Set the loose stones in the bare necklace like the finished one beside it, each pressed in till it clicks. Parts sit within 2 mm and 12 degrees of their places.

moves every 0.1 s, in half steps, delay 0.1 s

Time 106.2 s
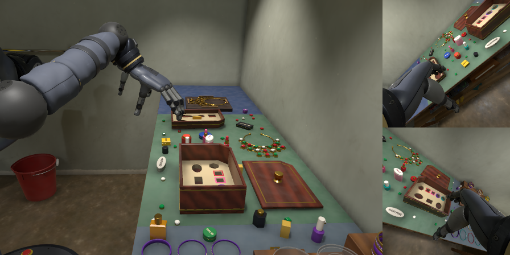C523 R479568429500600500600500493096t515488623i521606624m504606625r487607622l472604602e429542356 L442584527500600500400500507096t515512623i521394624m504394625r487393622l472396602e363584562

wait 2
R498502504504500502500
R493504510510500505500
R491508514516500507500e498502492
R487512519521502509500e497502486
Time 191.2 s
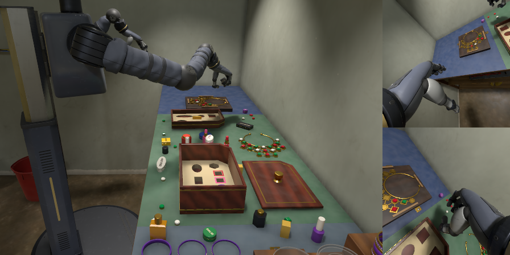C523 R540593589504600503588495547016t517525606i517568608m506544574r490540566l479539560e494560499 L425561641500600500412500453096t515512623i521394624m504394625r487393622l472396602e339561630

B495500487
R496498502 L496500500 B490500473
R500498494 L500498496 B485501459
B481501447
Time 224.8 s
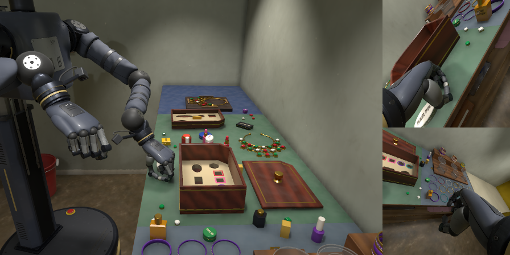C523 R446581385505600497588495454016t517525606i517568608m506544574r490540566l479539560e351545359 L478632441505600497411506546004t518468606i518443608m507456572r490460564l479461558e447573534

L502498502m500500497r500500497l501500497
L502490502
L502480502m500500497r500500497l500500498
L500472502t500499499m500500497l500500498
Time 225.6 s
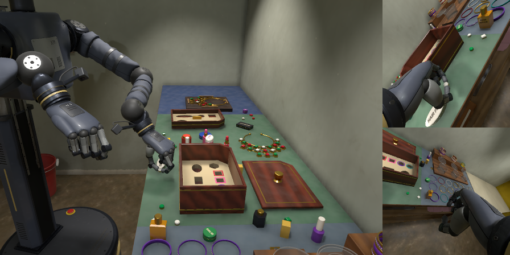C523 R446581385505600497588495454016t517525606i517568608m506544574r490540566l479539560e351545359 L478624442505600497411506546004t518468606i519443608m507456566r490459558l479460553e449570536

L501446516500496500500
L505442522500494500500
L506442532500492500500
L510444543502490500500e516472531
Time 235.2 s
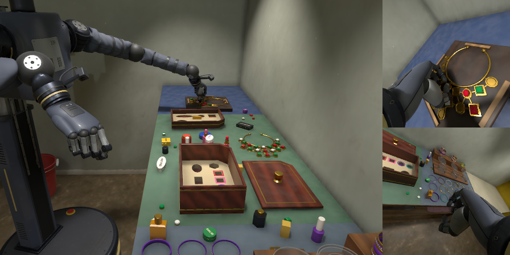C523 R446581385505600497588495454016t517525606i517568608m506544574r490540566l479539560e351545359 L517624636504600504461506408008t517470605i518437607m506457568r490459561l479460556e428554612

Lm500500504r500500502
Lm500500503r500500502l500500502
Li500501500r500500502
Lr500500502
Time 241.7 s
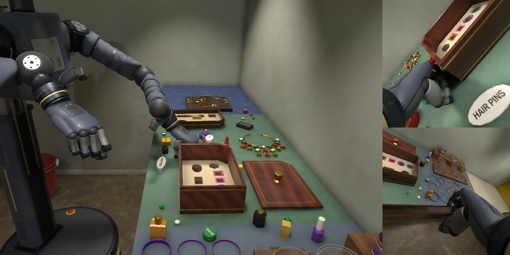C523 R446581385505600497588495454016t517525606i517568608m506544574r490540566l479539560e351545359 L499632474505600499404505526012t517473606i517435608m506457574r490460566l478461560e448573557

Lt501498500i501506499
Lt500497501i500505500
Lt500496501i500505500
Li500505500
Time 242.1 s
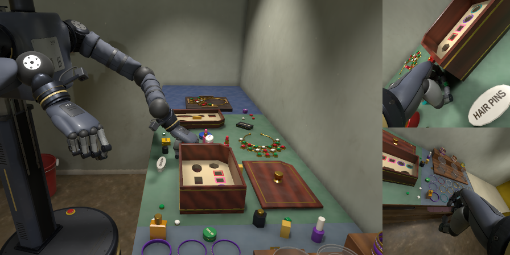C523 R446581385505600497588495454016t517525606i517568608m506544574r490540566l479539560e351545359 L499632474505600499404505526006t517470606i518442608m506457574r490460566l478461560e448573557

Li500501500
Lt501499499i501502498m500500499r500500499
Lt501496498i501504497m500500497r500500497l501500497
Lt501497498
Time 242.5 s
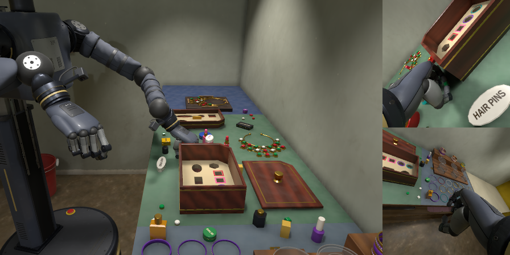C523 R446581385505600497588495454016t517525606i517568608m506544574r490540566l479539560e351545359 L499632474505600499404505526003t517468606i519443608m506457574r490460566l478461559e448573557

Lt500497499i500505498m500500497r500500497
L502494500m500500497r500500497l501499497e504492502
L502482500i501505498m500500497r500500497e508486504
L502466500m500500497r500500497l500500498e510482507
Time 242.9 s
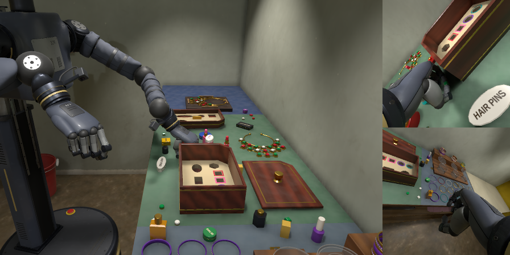C523 R446581385505600497588495454016t517525606i517568608m506544574r490540566l479539560e351545359 L499632474505600499404505526002t518466606i518443608m506456570r490460562l479461555e448573558

L500454502m500500497r500500497l500500498
L498442500
L500436502m500500497r500499498l500499498
L503436518500496500500
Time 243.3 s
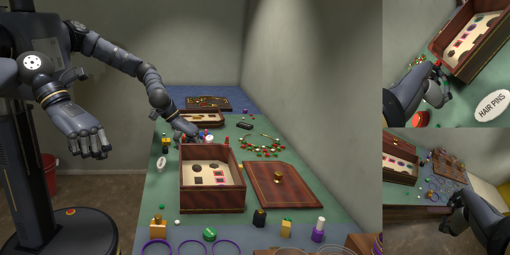C523 R446581385505600497588495454016t517525606i517568608m506544574r490540566l479539560e351545359 L499621474505600499404505526002t518466606i519443608m506456566r490460558l479460553e450569559

L506440542500492500500
L508450575500488500500m500499498r499499499l500499499e500472562
L512460603500484500500e493472580
L515470617500480500500e483478589
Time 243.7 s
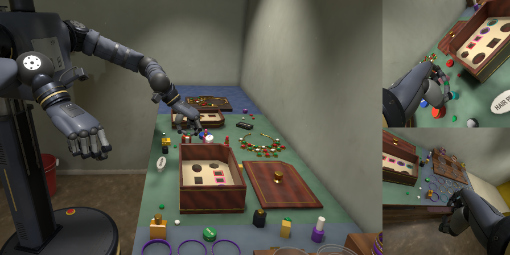C523 R446581384505600497588495454016t517525606i517568608m506544574r490540566l479539560e351545359 L500610485506600499402506520002t518466606i519443608m506456563r490459557l478459552e452564567

L515480621500478502500r500499499l500499499e475484587
L513488621500478502500e471482582
L513492621500480500500e465482582
L515496621500480500500e461480578
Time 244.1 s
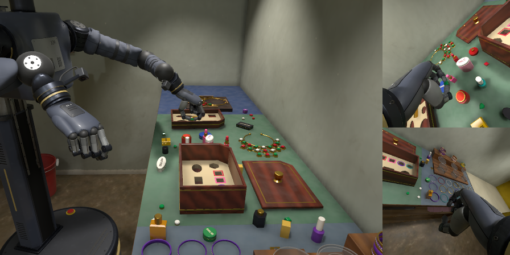C523 R446581385504600497588495454016t517525606i517568608m506544574r490540566l479539560e351545359 L503606511505600500400505504002t518466606i519443608m506455563r490458556l478458551e447560586

L515498623502478500500e460480572
L515500621502478500500e456478570
L515502621500480500500
L515502621500480500500
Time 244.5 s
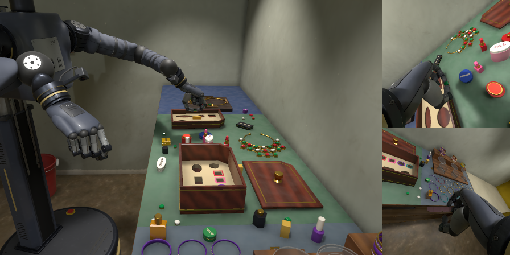C523 R446581385505600497588495454016t517525606i517568608m506544574r490540566l479539560e351545359 L507605537505600501401506488002t518466606i519443608m506455563r490458556l478458551e438555601

L513504621500478500500
L515506621500478500500
L515508621500480500500
L515510621502480500500e462474536
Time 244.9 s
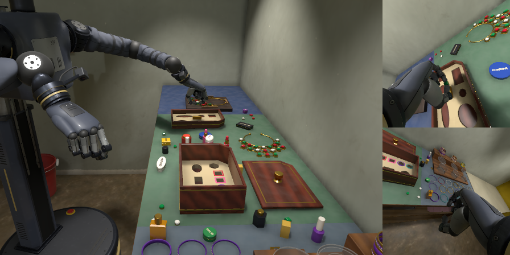C523 R446581385505600497588495454016t517525606i517568608m506544574r490540566l479539560e351545359 L510606563505600501404505473002t518466606i519443608m506455563r490458556l478458551e428551613

L513510621500478500500e466476530
L515510621500478500500e471480524
L513514621500480500500e475488519
L515516621500480500500e479488515
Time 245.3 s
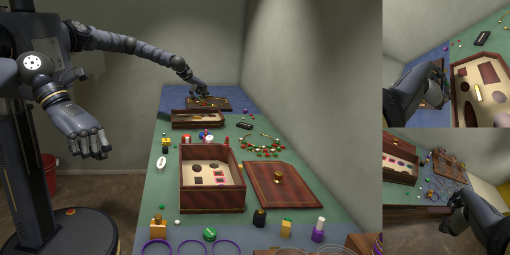C523 R446581385505600497588495454016t517525606i517568608m506544574r490540566l479539560e351545359 L513609589505600502409505459002t518466606i519443608m506455563r490458556l478458551e421546619

L515516621500478500500
L515516619502478500500
L513520617502480500500
L513526617500480498500
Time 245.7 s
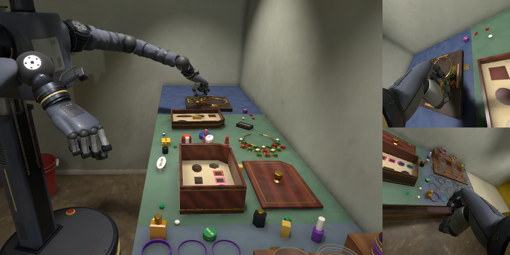C523 R446581385505600497588495454016t517525606i517568608m506544574r490540566l479539560e351545359 L516612615504600503417505445002t518466606i519443608m506455563r490458556l478458551e418545621

L513528615500480498500
L512528601502482500500
L509528579502486500500
L507528551500492498500
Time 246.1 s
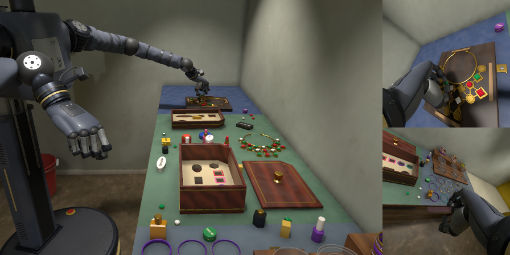C523 R446581385505600497588495454016t517525606i517568608m506544574r490540566l479539560e351545359 L518618638503600503425505434002t518466606i519443608m506455563r490458556l478458551e420547620

L504524528500494498500
L501520512
L500516502
L500510500
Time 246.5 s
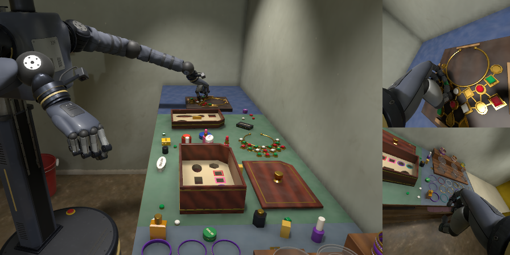C523 R446581385505600497588495454016t517525606i517568608m506544574r490540566l479539560e351545359 L519623643504600503427505432002t518466606i519443608m506455563r490458556l478458551e422551617

L500506500
L500504500
hold
hold
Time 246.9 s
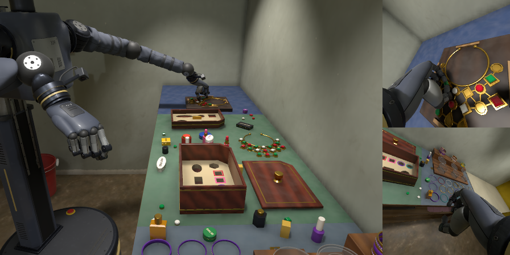C523 R446581385505600497588495454016t517525606i517568608m506544574r490540566l479539560e351545359 L519625643504600504427505432002t518466606i519443608m506455563r490458556l478458551e423552616

hold
L496496500500494500500
L494494500500490500500
L496498502
L498502500
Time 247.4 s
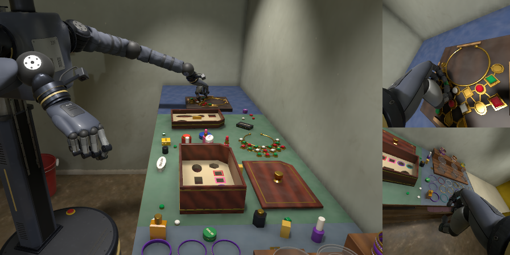C523 R446581385505600497588495454016t517525606i517568608m506544574r490540566l479539560e351545359 L518624643504600504430505429002t518466606i519443608m506455563r490458556l478458551e423551617

L500504500500498502500
L500502500
hold
hold
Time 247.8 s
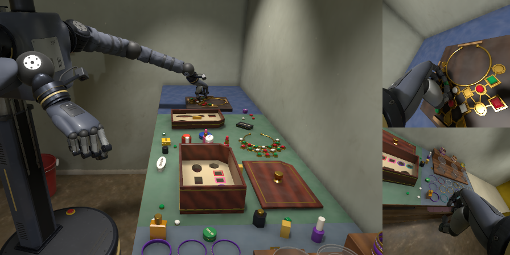C523 R446581385505600497588495454016t517525606i517568608m506544574r490540566l479539560e351545359 L518625643503600504431505428002t518466606i519443608m506455563r490458556l478458551e423552616

Lt500499499i501503499
L500498500t499500500i500501500
L500496500t500502500i500499500
Lt500503501i499497499
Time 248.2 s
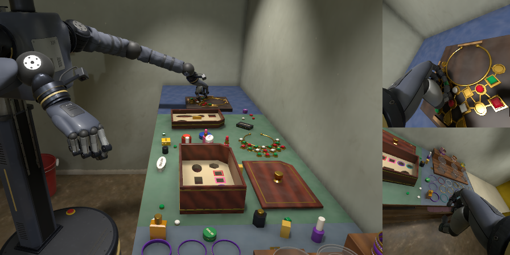C523 R446581385505600497588495454016t517525606i517568608m506544574r490540566l479539560e351545359 L518624643503600504431505428003t517467607i519442609m506455563r490458556l478458551e423552616

L500492500t500504501i499496499
L500490500t500504500i499494499m500501503r500501502l500501501
L500492500t500501499m500500506r500503503l501503503
Lm500500506r500501506l500501504
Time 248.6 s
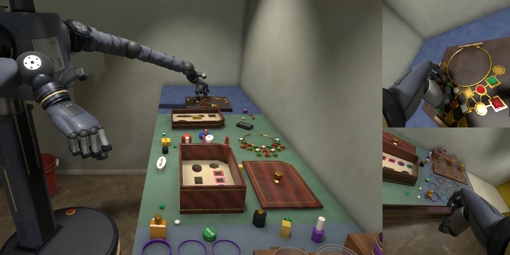C523 R446581385505600497588495454016t517525606i517568608m506544574r490540566l479539560e351545359 L518623643503600504431505428010t517472607i518437607m506456565r490458557l478459551e423551617

Lm500500506r500501504l500501503
Lm500501505r500500503l501501506
Lt500496500i500504500m500500505r500500505l501501505
L498500502t500495500
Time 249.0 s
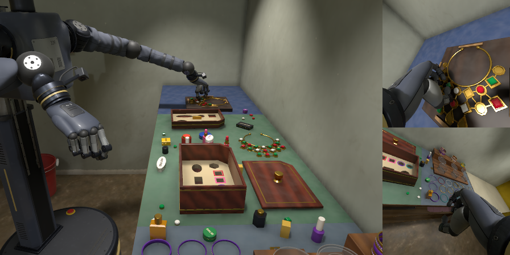C523 R446581385505600497588495454016t517525606i517568608m506544574r490540566l479539560e351545359 L518623643503600504431505428010t517471606i518435607m506457572r490460562l479461557e423551617

L498500502500500498500i500504500
Li500504500
Lt500499500i500504500
Lt500499500i500505500
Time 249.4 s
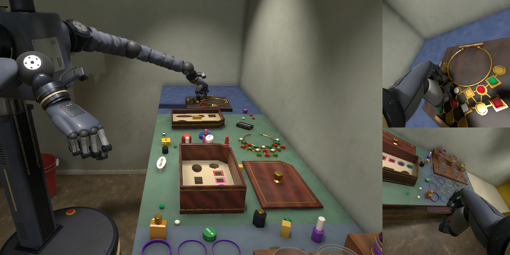C523 R446581385505600497588495454016t517525606i517568608m506544574r490540566l479539560e351545359 L518623643504600504431505428003t517466606i518441608m507456574r490460566l479461559e422551617

Lt500498500i500505500
L500502500t500497500i500505500e504492500
Lt500497500i500505500e504494500
L500506500t500497500i500504500
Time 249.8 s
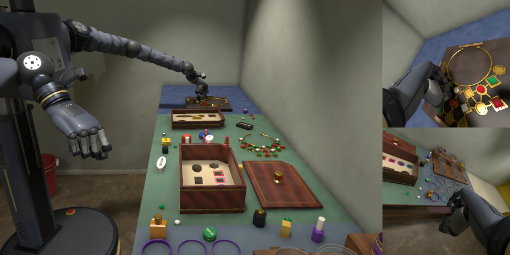C523 R446581385505600497588495454016t517525606i517568608m506544574r490540566l479539560e351545359 L518623643504600504431506428000t517463606i519446608m507456574r490460566l479461559e422550617

L500512500t500497500i500502500
L500514500t500496500
L498518500t500496500
L500522500
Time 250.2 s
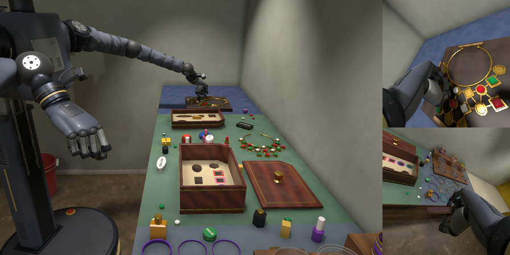C523 R446581384505600497588495454016t517525606i517568608m506544574r490540566l479539560e351545359 L518624643505600504431506428000t517460606i519449607m507456574r490460566l479461559e423551617

L500526502t501499499i501502499m500500499
Lt501495497i501507497m500500497r500500497l500500498
Lt502491495i502510495
Lt502490495i502510495m500500497r500500497l501500497
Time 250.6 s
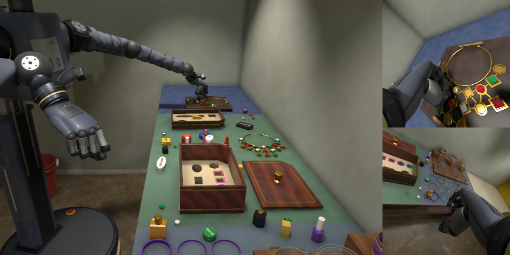C523 R446581384505600497588495454016t517525606i517568608m506544574r490540566l479539560e351545359 L518624644505600504431506428000t517460604i519449606m507456573r490460565l479461558e423551616

Lm500500497r500500497
L504506502500500500500m500500497r500500497l501499498
Lm500500497r500500497l500500498
Lm500500497r500500497l500500498
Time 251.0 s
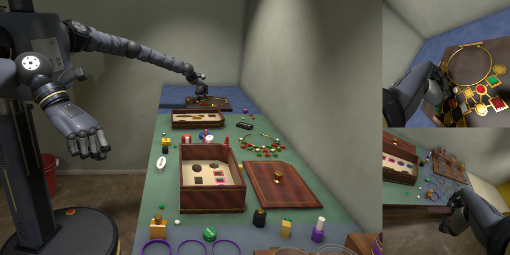C523 R446581384505600497588495454016t517525606i517568608m506544574r490540566l479539560e351545359 L518624644505600504431506428000t517460605i520450606m507456569r490460561l479460555e423551616

Lm500500497l500500498
Lm500500497r500499497l500499498
L502502500m500500497l500499498
Lm500500497
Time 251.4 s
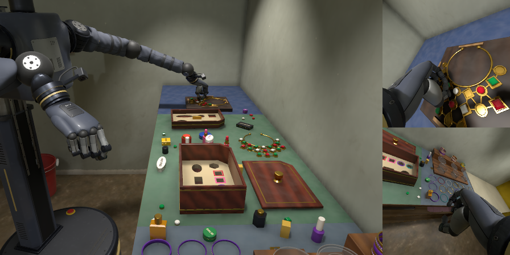C523 R446581384505600497588495454016t517525606i517568608m506544574r490540566l479539560e351545359 L518624644505600504431506428000t517460605i520450606m507456565r490459558l479460553e423551616

Lm500499498r500499499l500499499
Ll500499499
Lr499499499
Lt501493496i501506496m500500501r499499500
Lt500503500i500493500m500501504r500500503l501501502
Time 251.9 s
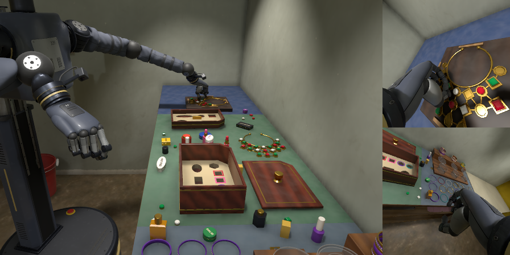C523 R446581384505600497588495454016t517525606i517568608m506544574r490540566l479539560e351545359 L519624644505600504431506428000t517460605i520450606m507455563r490458556l478458551e423551616

Lt498518503i498479502m499500507r500502508l501502505
Lt498525502i496473502m499501509r500501505l501503506
Lt498524502i497479501m500501508l500501506
Lt499513501i497490500r500500502
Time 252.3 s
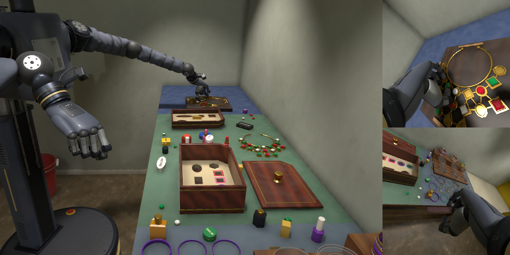C523 R446581385505600497588495454016t517525606i517568608m506544574r490540566l479539560e351545359 L519624644505600504431506428022t515479607i518427608m506456571r490459563l479461557e423551616

Lt500507499r500501503l500500502
Lt501503499
Li500500499r500500502
Lt501500498
L498498500i500501499
L496490500502500502500t501499498i500501500
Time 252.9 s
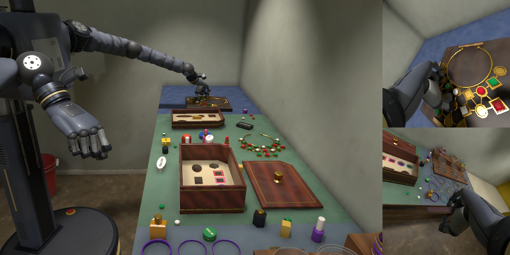C523 R446581385505600497588495454016t517525606i517568608m506544574r490540566l479539560e351545359 L519624644505600504431506428032t516486607i516422607m507457575r490460566l479461560e423551616

L496478496502502502500t500499499
L497466484
L496462464500506500500
L494464436500510500500
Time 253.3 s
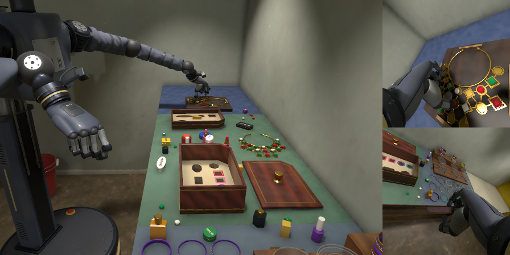C523 R446581385504600497588495454016t517525606i517568608m506544574r490540566l479539560e351545359 L518620642504600504430506429029t516484607i516423607m507457575r490460566l479461560e422549618

L491468409500514500500
L490474391498516500500
L491478383498516500500
L489480381500518502500
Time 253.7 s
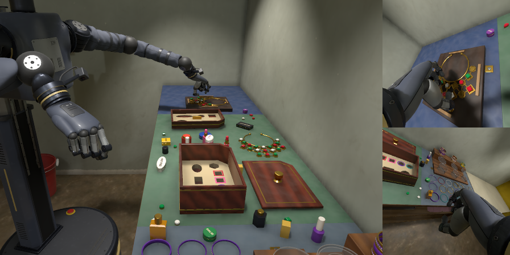C523 R446581385505600497588495454016t517525606i517568608m506544574r490540566l479539560e351545359 L516613624505600504424506435029t516484607i516423607m507457575r490460566l479461560e418546621

L489484379500518502500
L491486379500518500500e519500489
L491486379500518500500e523504485
L489488379498518502500
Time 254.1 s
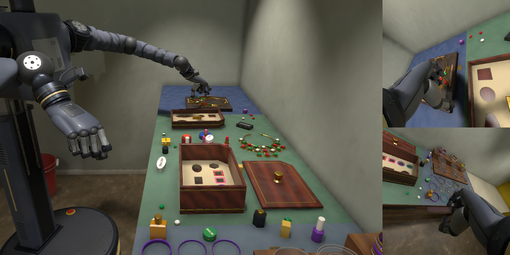C523 R446581385505600497588495454016t517525606i517568608m506544574r490540566l479539560e351545359 L514610599505600504416506446029t516484607i516423607m507457575r490460566l479461560e420546620

L489490379498518502500
L491490381500518500500
L491492381500518500500
L489494379500518500500
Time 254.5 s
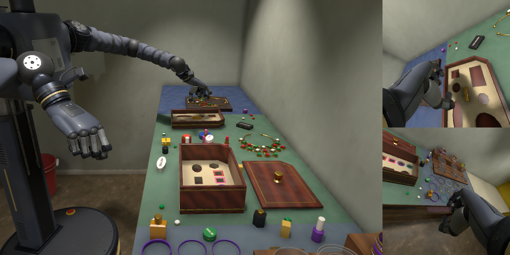C523 R446581385505600497588495454016t517525606i517568608m506544574r490540566l479539560e351545359 L512607573505600503410506457029t516484607i516423607m507457575r490460566l479461560e426550615

L489494379500518500500e545518453
L489496379500518500500e547516447
L491496379500518500500e548518441
L489498379500518502500e546522435
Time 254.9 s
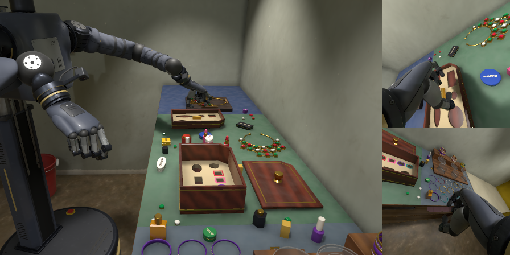C523 R446581385505600497588495454016t517525606i517568608m506544574r490540566l479539560e351545359 L510606548506600502405506469029t516484607i516423607m507457575r490460566l479461560e436554605

L489498379498518502500e542522430
L489500379498518500500e540518426
L489504379500518500500e539516422
L489506379500518500500e535516416
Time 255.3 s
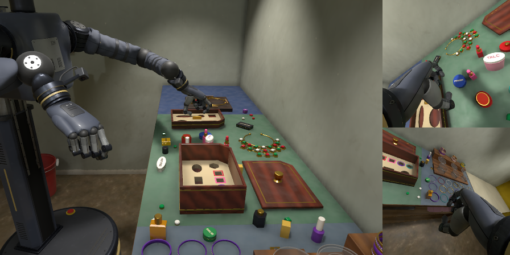C523 R446581385505600497588495454016t517525606i517568608m506544574r490540566l479539560e351545359 L508605522505600501402505482029t516484607i516423607m507457575r490460566l479461560e445558590

L489510379500518500500e529516414
L489514381500518500500e523516413
L491526387500516500500e517516415
L492544401500514498500e509520420
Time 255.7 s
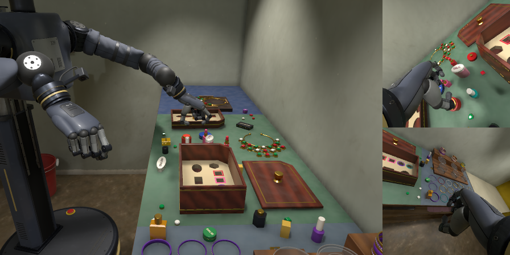C523 R446581384505600497588495454016t517525606i517568608m506544574r490540566l479539560e351545359 L506608496505600501400505495029t516484607i516423607m507457575r490460566l479461560e452562571

L494554426498510498500
L494560460498506500500
L497550486
L500532498
